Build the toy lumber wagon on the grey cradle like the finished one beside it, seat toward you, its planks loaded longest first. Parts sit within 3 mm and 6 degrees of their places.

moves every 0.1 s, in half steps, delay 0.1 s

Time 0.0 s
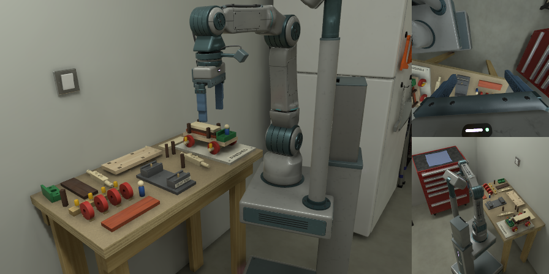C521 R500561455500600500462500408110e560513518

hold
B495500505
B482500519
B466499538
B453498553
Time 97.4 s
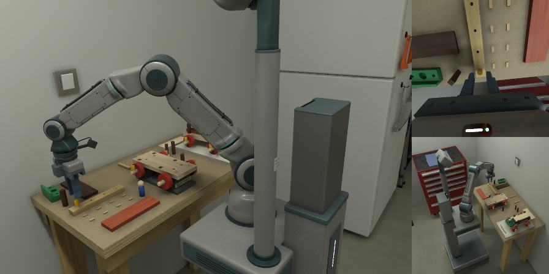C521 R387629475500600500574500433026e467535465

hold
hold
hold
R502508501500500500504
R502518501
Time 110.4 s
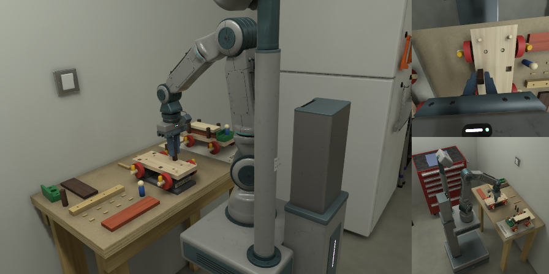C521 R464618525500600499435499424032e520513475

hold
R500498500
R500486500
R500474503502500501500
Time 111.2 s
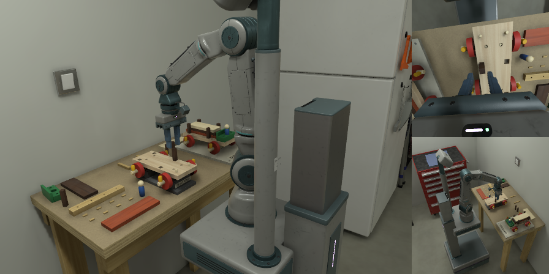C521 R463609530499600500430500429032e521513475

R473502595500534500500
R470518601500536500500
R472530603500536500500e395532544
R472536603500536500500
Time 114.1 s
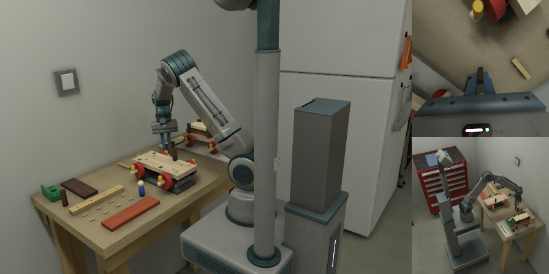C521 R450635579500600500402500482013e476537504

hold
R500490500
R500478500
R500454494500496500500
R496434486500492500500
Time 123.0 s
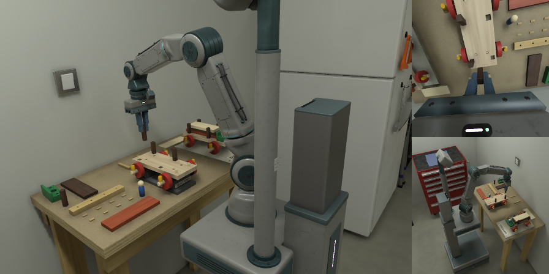C521 R433601536500600500432500427013e495519479

R480562453500490500500
R490554475500496500500
R495540490
R500520500
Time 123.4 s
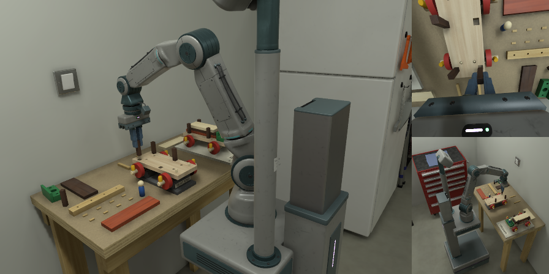C521 R429612530500600500435500424013e492520478

R502508501
hold
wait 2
R500502500
R499508502
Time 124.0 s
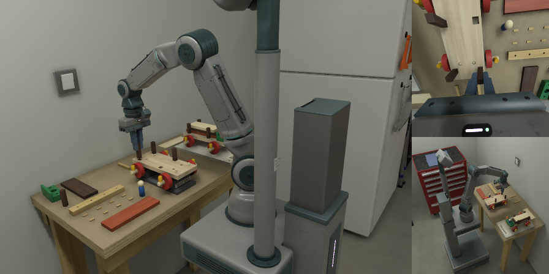C521 R430613530500600500435500424013e492520478

R499510502
R500510500
R500510500
R500510500
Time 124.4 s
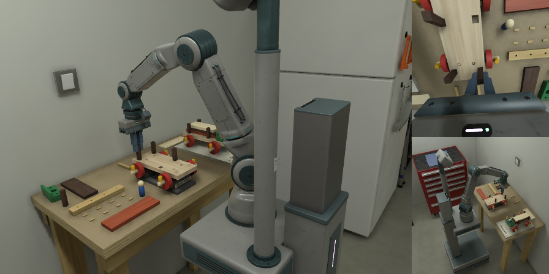C521 R429615530500600500435500424013e491521479

R500510500
R500510500
R502510501
R502510501
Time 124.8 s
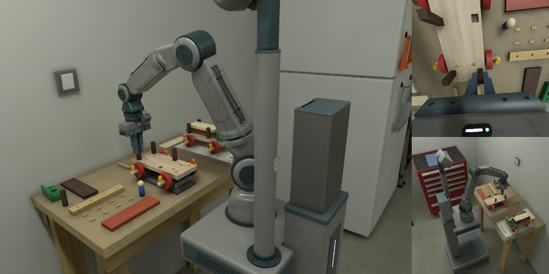C521 R429617530500600500435500424013e490521479

hold
hold
R500502500498500499519
hold
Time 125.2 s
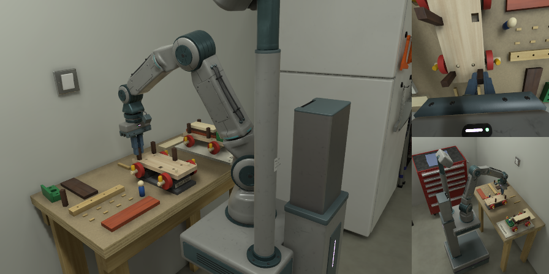C521 R430618530500600500435500424025e490521479

hold
hold
R500498500
R500486500
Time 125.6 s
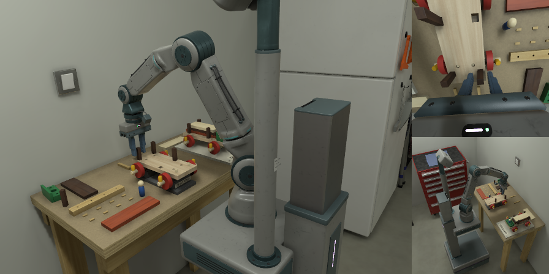C521 R429618530500600499435500424032e490522479

R498470499502500501500
R489456491502496501500
R473450479500492500500
R448458460500484500500
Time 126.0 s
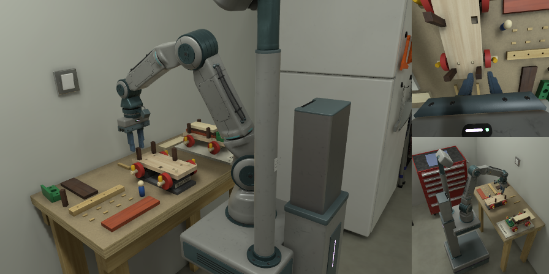C521 R427610528500600500437500423032e492520478

R426474441500476500500
R413494430500472500500
R410508427500472500500
R411518428500472500500e443528480
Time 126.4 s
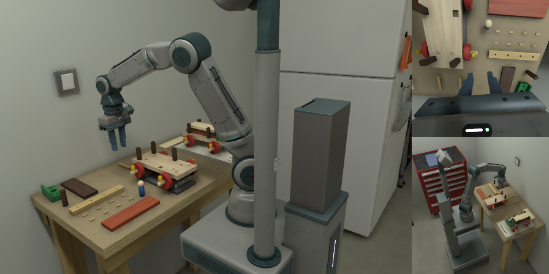C521 R411608515500600500452500412032e485524475

R413522430500472500500e440532480
R413528430499472502500e439536482
R414530431499472502500
R414534431499472502500
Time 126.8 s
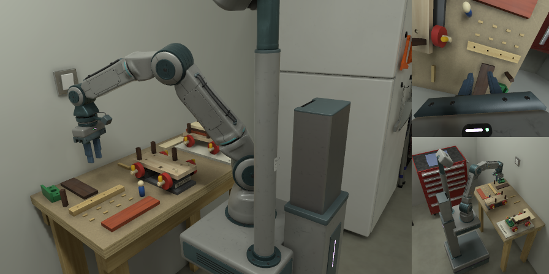C521 R392613501500600500470500405032e472531471

R416538432502472501500
R422542437502476501500
R432542444500478500500
R451536462499484502500
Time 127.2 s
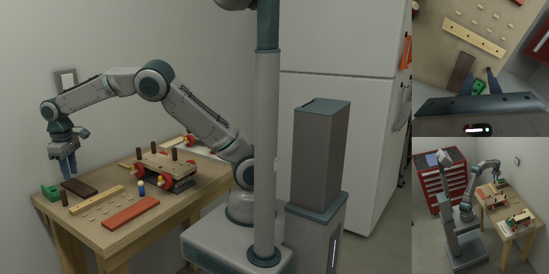C521 R376621488500600500488500401032e459542469

R470528479499490502500
R488514492
hold
hold
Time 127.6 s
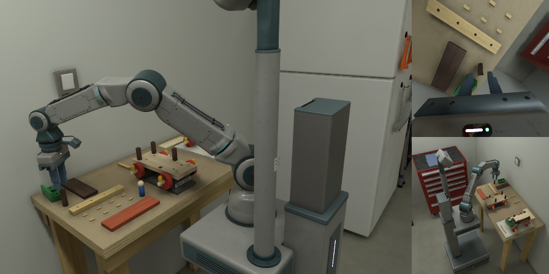C521 R372625485500600500492500400032e456546468

hold
hold
R500510500
R500522500
R501536498500502500500
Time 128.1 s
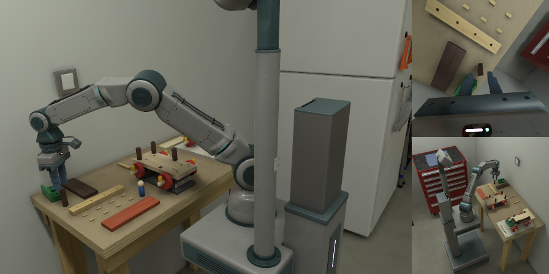C521 R372627485500600500492500400032e456546468

R500540500
R502536501
R500526500
hold
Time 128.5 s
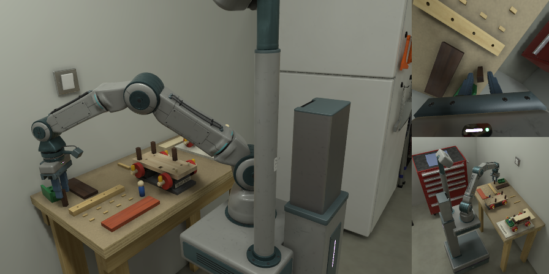C521 R372634485500600500491500400032e454548468

R500504500
hold
hold
R500498500500500500468
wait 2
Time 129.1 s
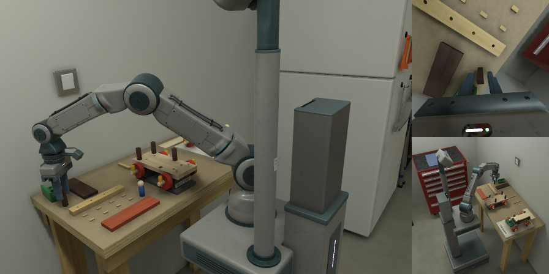C521 R372634485500600500491500400017e454548468

hold
R503494500
R507484501
R522472506500504500500
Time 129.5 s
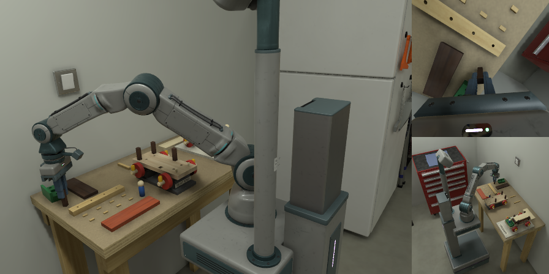C521 R372634485500600500491500400013e455547468

R545460515500510500500
R567454524500516500500
R586454529500520500500
R594460532500522500500
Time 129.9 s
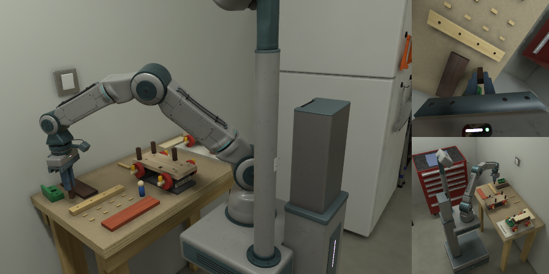C521 R382626488499600500483500401013e466536469

R599466533501522498500
R599470533500520497500
R599472533500522497500
R599474533500522500500
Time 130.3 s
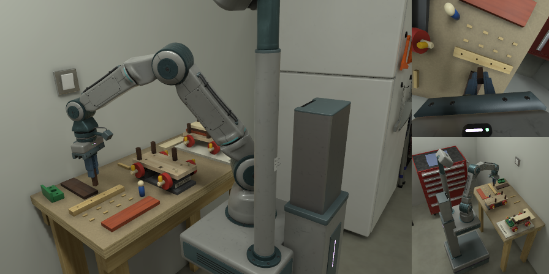C521 R403619495499600500469500405013e482525470

R599476533500522500500
R600478534498522499500
R600480534500522497500
R600482534501522498500
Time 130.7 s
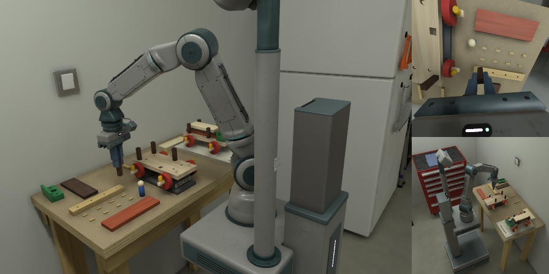C521 R423614502499600499453499411013e499517471

R602484533501522498500
R597490531500522500500
R589494529498520499500
R570500523500516500500
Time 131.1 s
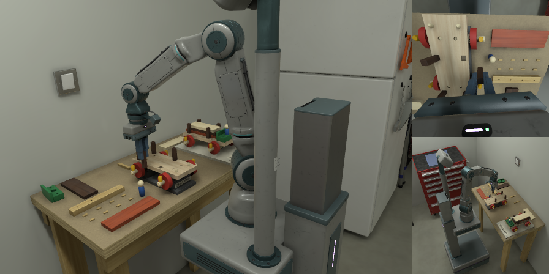C521 R444612508499600500440499420013e516514473

R545508515501510498500
R523510510501506498500
R507504504
hold
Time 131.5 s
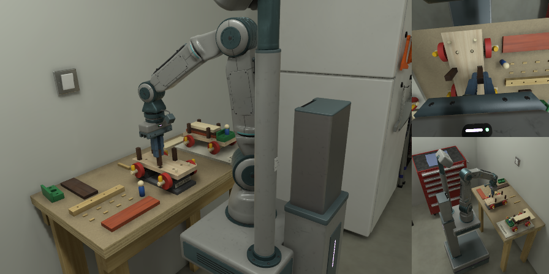C521 R452613511500600500435500424013e520513473

hold
hold
R500504500
R500508500
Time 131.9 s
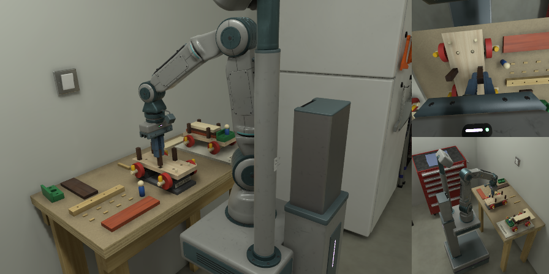C521 R452613511500600500435500424013e520513473

R500510500
R499510502
R500508500
R500508500
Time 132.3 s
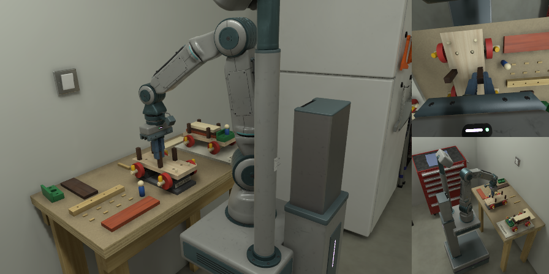C521 R452615511500600500435500424013e519513473

R500510500
R500510500
R500510500
R500510500
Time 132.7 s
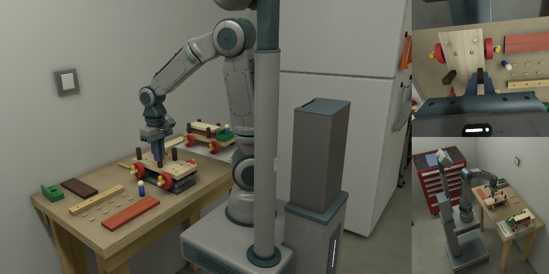C521 R452617511500600500435500424013e518513473

R500508500
hold
hold
R500502500498500499540
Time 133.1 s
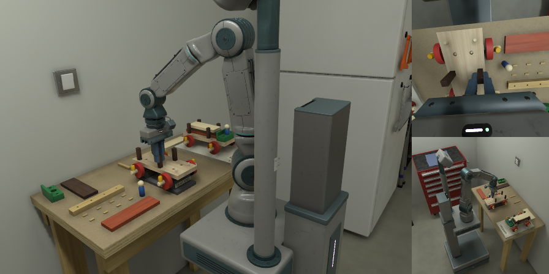C521 R452618511500600500435500424013e517513473

R500502500498500499540
R500500500500500500540
hold
hold
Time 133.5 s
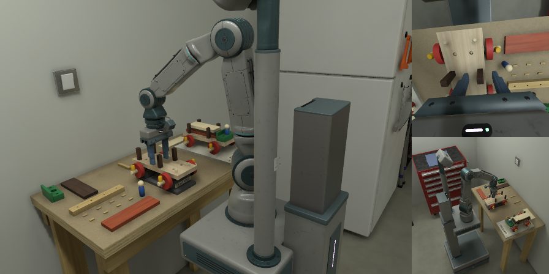C521 R452618511500600500435500424053e517513473

hold
hold
hold
R499494502
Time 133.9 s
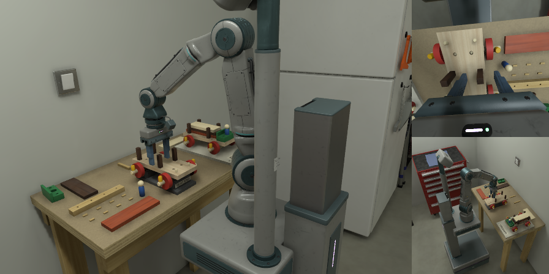C521 R452618511500600500435500424061e517513473

R497480500
R483464498
R460450497
R431454493500502500500
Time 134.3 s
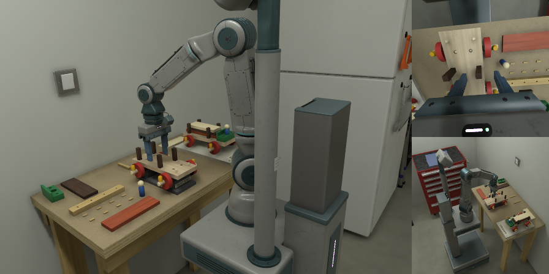C521 R448611511500600500435500424061e517513473

R407468491
R393488489500502500500e409518489
R387502489500504500500
R386512488
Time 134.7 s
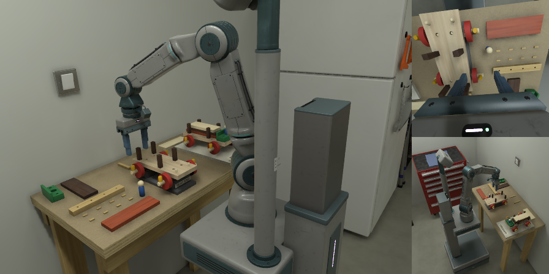C521 R428607509500600500433500425061e501517471

R389520491
R390524489502502501500
R390528489502504501500
R391530488
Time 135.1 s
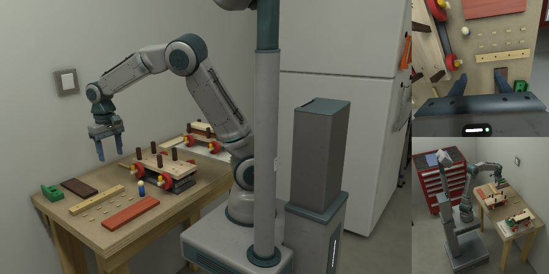C521 R405612506500600501432501427061e480526471

R392532491499504502500
R393534492
R393536492
R394538490500502503500
